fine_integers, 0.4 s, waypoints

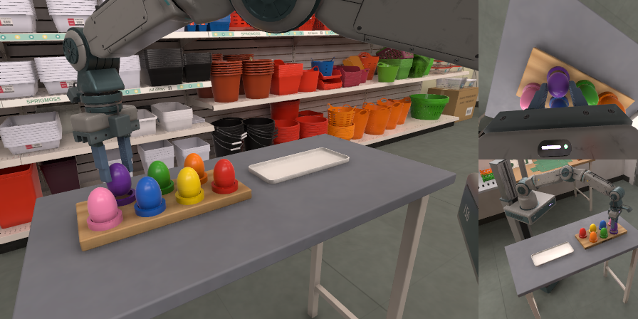R 758 72 86, 0 0 -100, 0 -100 0, 43. Base. Camera 291 424 304, 44 -82 -36, -89 -46 -4
75833,7152,8617,-31399,15,-46,4307,0,0,0

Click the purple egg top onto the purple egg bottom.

75854,7187,7704,-31405,6,-54,3301,0,1,-2
